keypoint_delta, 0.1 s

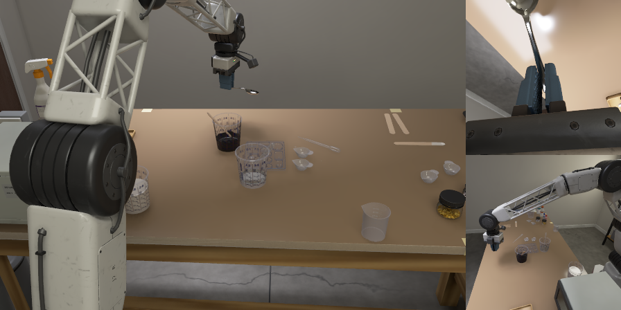R -44 537 1336, -4 100 3, -41 1 -91, 8. Camera 681, -2 52 85, 100 5 0

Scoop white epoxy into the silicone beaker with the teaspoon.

R478482449472498495485498508
